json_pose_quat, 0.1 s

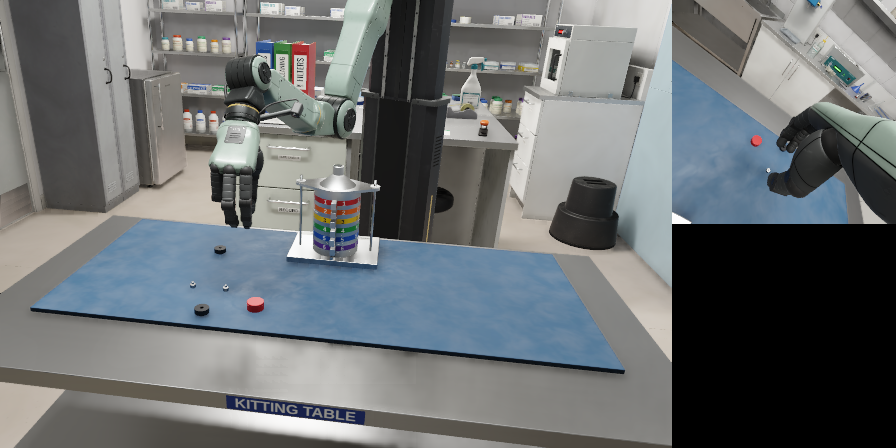R 691 128 160, -2 0 -100, 86 50 -2, 45, tips 20 23 149, 31 86 150, 8 89 150, -13 49 79. Base. Camera 1317 778 510, -75 -53 -38, -59 81 4
{"arm": {"position": [0.691, 0.128, 0.160], "rotation": [0.006, -0.498, -0.867, 0.006], "gripper": 0.045, "thumb": [0.020, 0.023, 0.149], "index": [0.031, 0.086, 0.150], "middle": [0.008, 0.089, 0.150], "ring": [-0.013, 0.049, 0.079]}, "base": [0.000, 0.000, 0.000]}

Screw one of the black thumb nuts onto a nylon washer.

{"arm": {"position": [0.734, 0.133, 0.135], "rotation": [0.001, -0.494, -0.869, -0.001], "gripper": 0.037, "thumb": [0.020, 0.026, 0.149], "index": [0.031, 0.082, 0.150], "middle": [0.008, 0.084, 0.150], "ring": [-0.013, 0.049, 0.080]}, "base": [0.000, 0.000, -0.001]}
